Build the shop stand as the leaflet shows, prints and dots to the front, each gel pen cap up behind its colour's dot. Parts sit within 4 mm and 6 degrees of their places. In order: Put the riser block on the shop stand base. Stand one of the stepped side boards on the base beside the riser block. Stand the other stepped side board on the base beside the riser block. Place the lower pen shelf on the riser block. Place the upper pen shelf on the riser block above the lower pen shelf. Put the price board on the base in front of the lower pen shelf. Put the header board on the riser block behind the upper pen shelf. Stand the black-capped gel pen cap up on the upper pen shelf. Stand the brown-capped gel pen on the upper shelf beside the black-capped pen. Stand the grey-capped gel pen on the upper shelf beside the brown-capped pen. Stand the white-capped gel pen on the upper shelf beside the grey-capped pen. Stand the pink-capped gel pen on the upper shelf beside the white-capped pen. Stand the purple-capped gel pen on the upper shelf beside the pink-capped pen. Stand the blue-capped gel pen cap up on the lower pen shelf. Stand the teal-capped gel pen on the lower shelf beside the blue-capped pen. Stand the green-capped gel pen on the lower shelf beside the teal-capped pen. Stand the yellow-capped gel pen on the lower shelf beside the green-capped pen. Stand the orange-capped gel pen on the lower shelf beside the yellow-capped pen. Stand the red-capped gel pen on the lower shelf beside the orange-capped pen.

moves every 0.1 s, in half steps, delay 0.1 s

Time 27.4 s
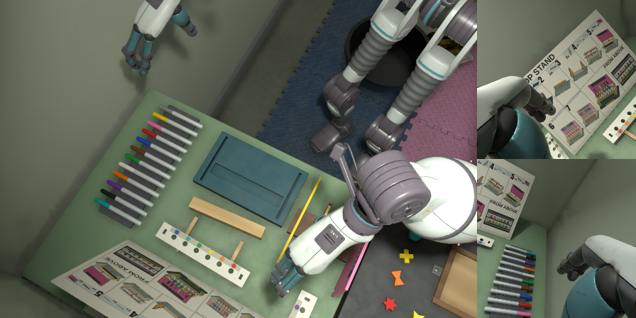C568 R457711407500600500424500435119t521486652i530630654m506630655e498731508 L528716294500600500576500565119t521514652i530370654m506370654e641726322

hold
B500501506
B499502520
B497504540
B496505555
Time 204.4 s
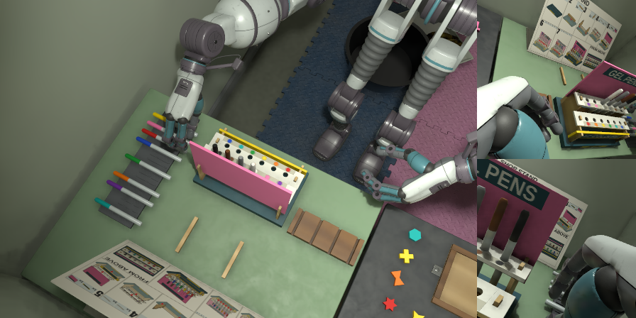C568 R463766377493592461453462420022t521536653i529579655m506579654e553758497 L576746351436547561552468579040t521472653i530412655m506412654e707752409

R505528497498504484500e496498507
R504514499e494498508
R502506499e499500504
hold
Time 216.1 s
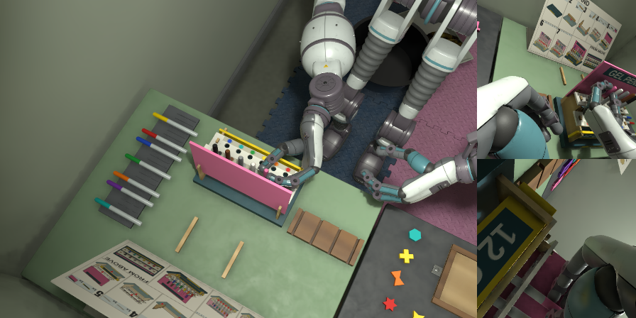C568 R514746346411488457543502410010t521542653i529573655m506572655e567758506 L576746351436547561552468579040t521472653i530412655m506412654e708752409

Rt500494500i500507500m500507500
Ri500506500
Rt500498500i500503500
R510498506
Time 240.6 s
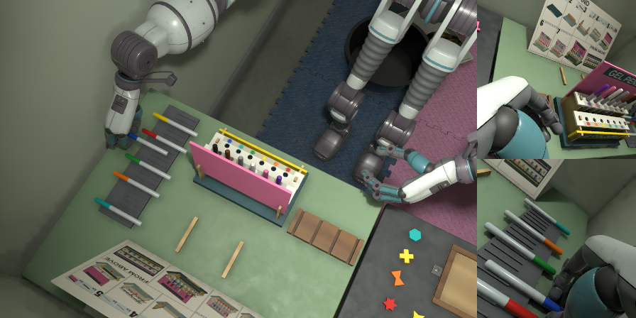C568 R423781388493600503451500413015t521541653i530577654m505575654e511742495 L576746351436547561552468579040t521472653i530412655m506412654e708752409

Rt500503500i500497500m500495500
Rt500499500i500497500m501500500
Ri500497500
Ri500496500
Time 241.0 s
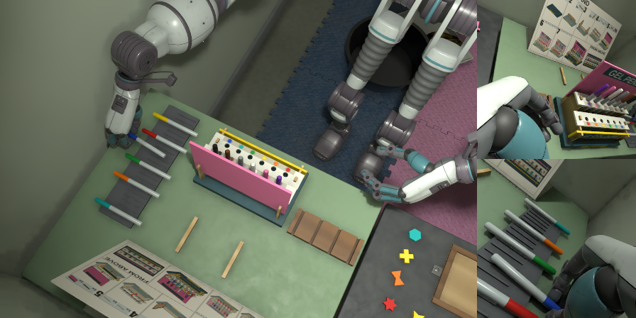C568 R423781389493600503451500413011t521541653i530573654m506572655e511742495 L576746351436547561552468579040t521472653i530412655m506412654e708752409

R500498500i500496500
R500490500t500501500i500501500m499499500e501500496
R500478500t501510497i500496498m500497498e499500496
R504466499501498502500t502519494i500491496m500494497
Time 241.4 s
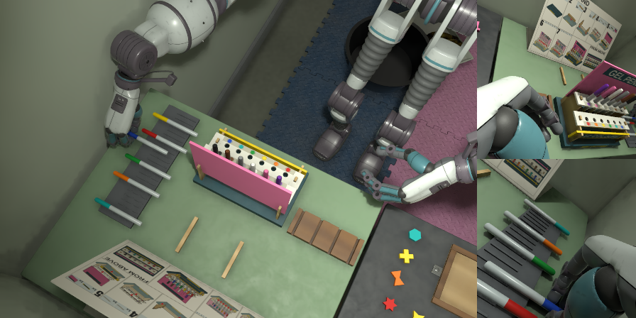C568 R423780389493600503451500413010t521541653i530571654m506572655e511742495 L576746351436547561552468579040t521472653i530412655m506412654e708752409

R510458499502496506500t502523493i500486495m500493497
R518458497502494514500t502521493
R528462497502492522500i499486495m501493497
R538466496501488529500m501492497
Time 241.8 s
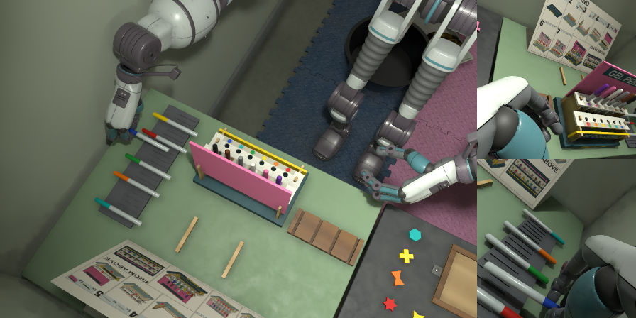C568 R425772388487599504454497412006t522544653i530571654m505571654e510742497 L576746351436547561552468579040t521472653i530412655m506412654e707752409

R543466497501486535500
R545466496502484537500
R546466494502484537500
R544464494502484539500
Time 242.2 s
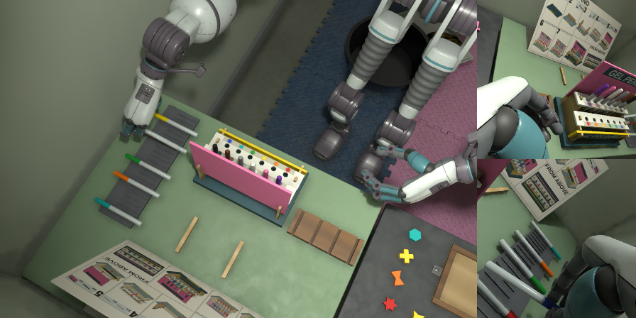C568 R432765387466594503463489408006t522544653i529571654m506571654e515743504 L576746351436547561552468579040t521472653i530412655m506412654e708752409

R544468494504484538500
R545468496503484536500
R543468497502484537500
R545470496502484537500
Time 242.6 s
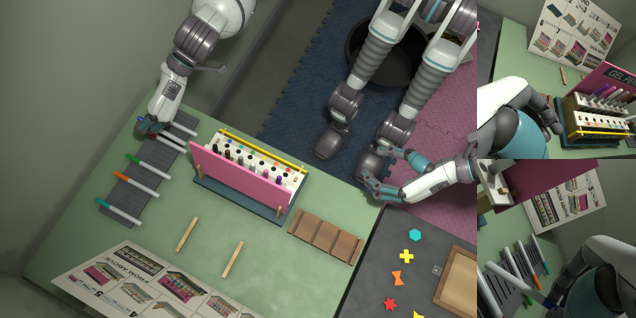C568 R440756386440580499479483404006t522544653i529571654m506571654e521744511 L576746351436547561552468579040t521472653i530412655m506412654e708752409

R545468496502484539500
R545468496502484539500
R545470496502484539500
R545470496502484537500
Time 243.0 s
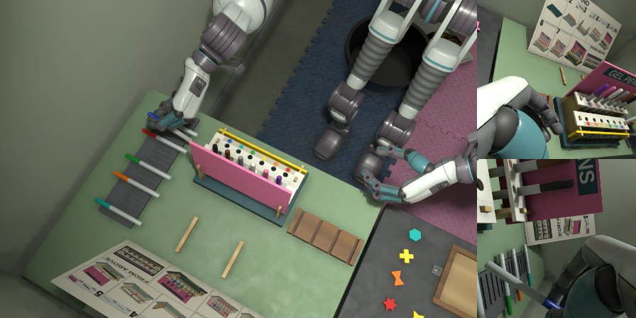C568 R449749385421561493494481402006t522544653i529571654m506571654e528744518 L576746351436547561552468579040t521472653i530412655m506412654e708752409

R546470494502484537500
R548470493502484539500
R548470493502484539500
R552470492502484537500
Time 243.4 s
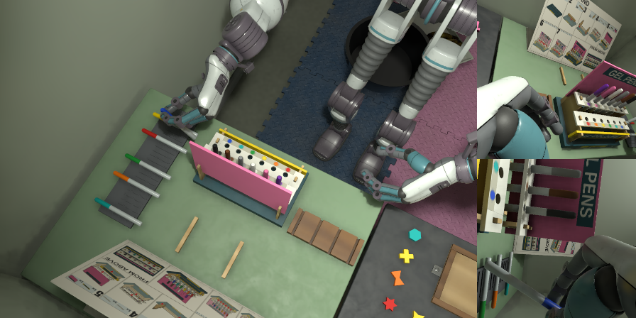C568 R457742383409539484510483402006t522544653i529571654m506571654e534745524 L576746351436547561552468579040t521472653i530412655m506412654e708752409

R554470492502482537500
R559472488502482537500
R564472485503482536500
R575474480503480534500
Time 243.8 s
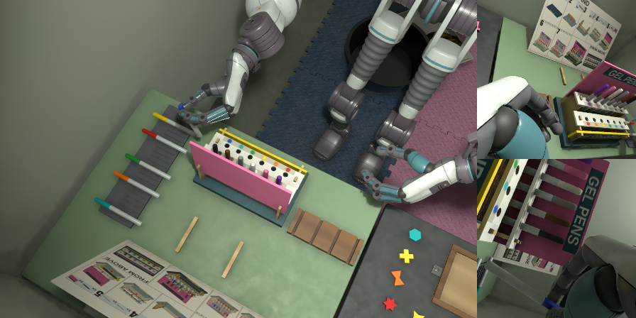C568 R467735381405518474524489404006t522544653i529571654m506571654e541745529 L576746351436547561552468579040t521472653i530412655m506412654e708752409

R583476476502480531500
R579486477503482526500
R569490480502484522500
R550504485502488516500
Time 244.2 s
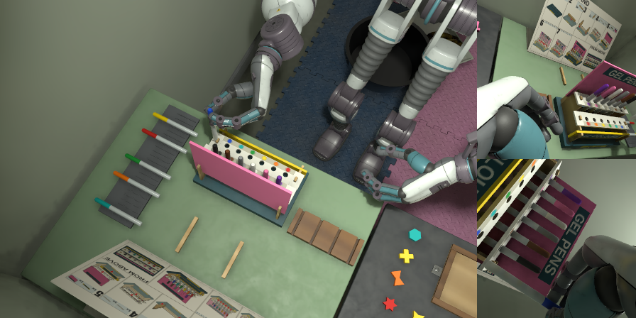C568 R485729376408497461539499408006t522544653i529571654m506571654e547746531 L576746351436547561552468579040t521472653i530412655m506412654e708752409

R534518489501492510500
R515526494
R507524496501498502500
R502514499
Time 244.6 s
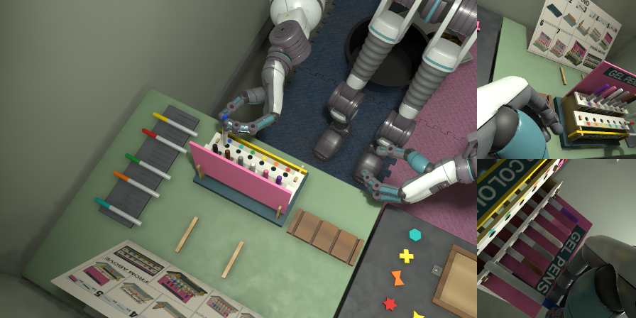C568 R491733373410491457543502410006t522544653i529571654m506571654e553747531 L576746351436547561552468579040t521472653i530412655m506412654e708752409

hold
R498502501
hold
hold
hold
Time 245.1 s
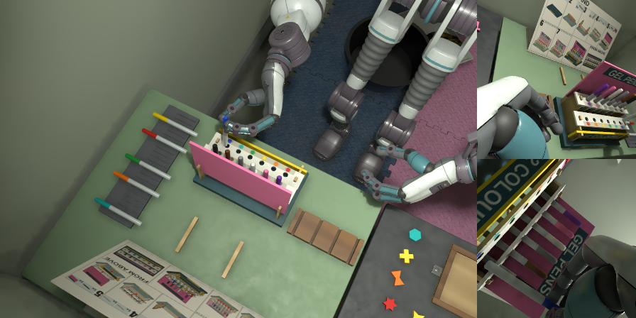C568 R491734373410491457543502410006t522544653i529571654m506571654e555747531 L576746351436547561552468579040t521472653i530412655m506412654e708752409

R500500500503500495500
R499502498504500493500
R498504499504500493500
R500510500505502495500
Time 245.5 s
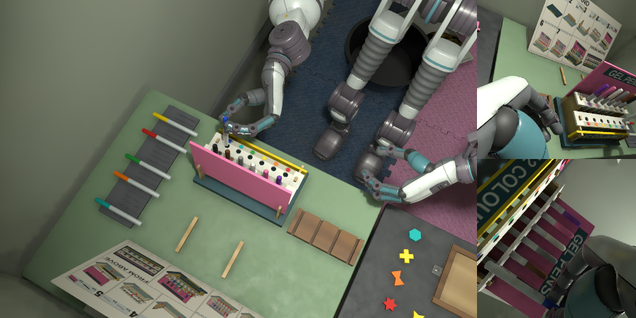C568 R491734373410494456543503410006t522544653i529571654m506571654e551746531 L576746351436547561552468579040t521472653i530412655m506412654e708752409

R500510500
R500510500501500498500
R500510500
R500510500
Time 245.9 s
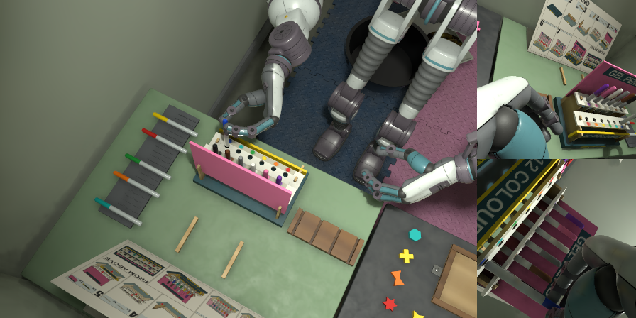C568 R491736373410498457543503410006t522544653i529571654m506571654e549746531 L576746351436547561552468579040t521472653i530412655m506412654e708752409

R500510500
R500508500
hold
hold
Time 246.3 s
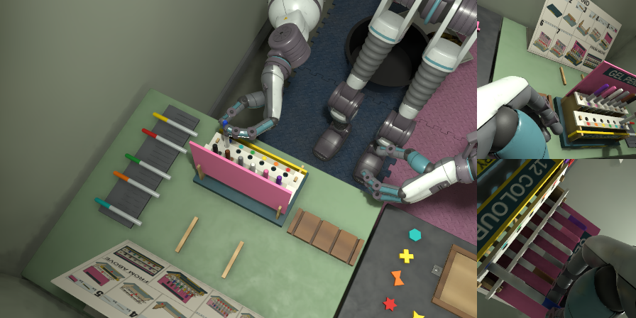C568 R491738373410498457543503410006t522544653i529571654m506571654e551746531 L576746351436547561552468579040t521472653i530412655m506412654e708752409

hold
R500510500
R501524502
R501536502
R500542500499502502500
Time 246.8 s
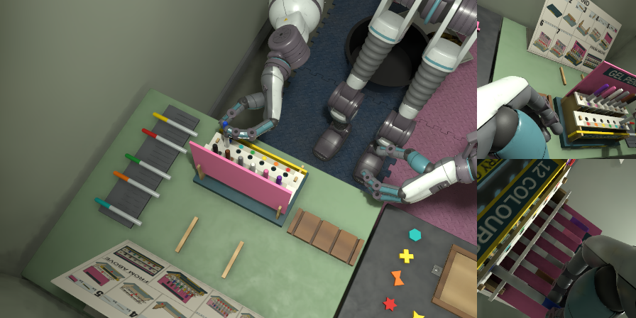C568 R491740373410498457543503410006t522544653i529571654m506571654e553747531 L576746351436547561552468579040t521472653i530412655m506412654e708752409

R499544498
R500542500500500500500
R500530500
R500522500
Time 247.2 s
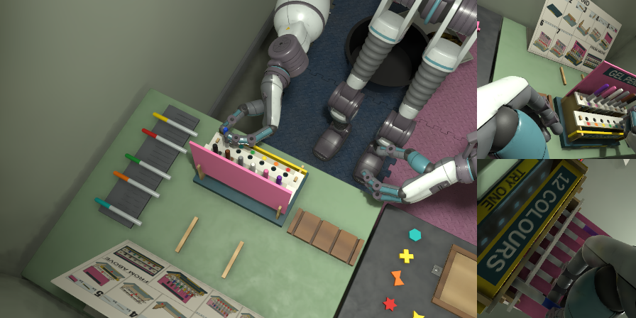C568 R491748373410497457542503410006t522544653i529571654m506571654e563749528 L576746351436547561552468579040t521472653i530412655m506412654e708752409

R500512500
hold
hold
Rt501515495i500489496m500495498
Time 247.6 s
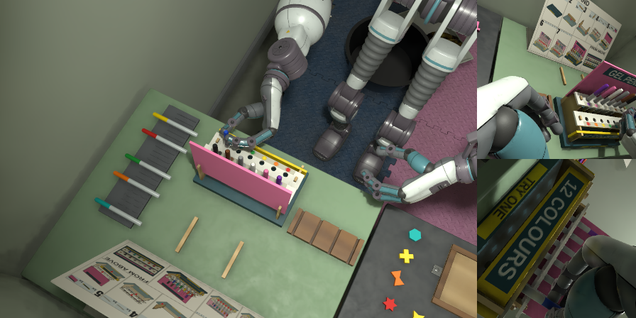C568 R491752373410497457543503410006t522544653i529571654m506571654e566750528 L576746351436547561552468579040t521472653i530412655m506412654e708752409

Rt500505499i500496499m500498500
Rt500499500i500501500m500501500
hold
Ri500501500
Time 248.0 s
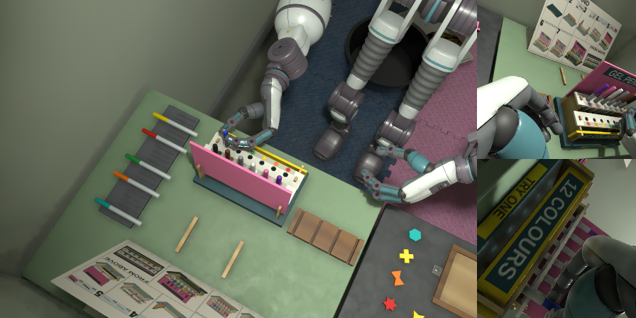C568 R491752373410497457543503410009t521542653i529572654m506572655e565750528 L576746351436547561552468579040t521472653i530412655m506412654e708752409

Rt500500499i500501500m500501500
Rt500498500i500503500m500503500
Rt500494500i500507500m500508500
Ri500506500m500506500
